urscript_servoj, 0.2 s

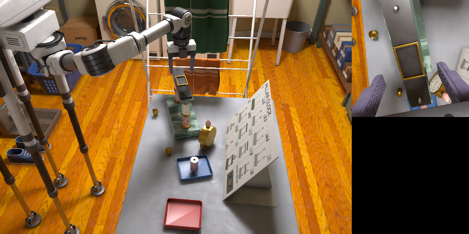R joints 31 112 -86 93 -68 93 -53, 732 168 279, 0 0 -100, 89 45 0, 76. Torso joints 656. Camera 1057 -924 1005, -23 72 -66, 96 29 -2
servoj([0.5335, 1.9475, -1.4939, 1.6272, -1.1931, 1.6243, -0.9239])
rq_move(78)
set_torso([0.656])

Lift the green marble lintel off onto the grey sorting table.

servoj([0.5433, 1.9148, -1.5227, 1.6628, -1.2275, 1.5838, -0.9114])
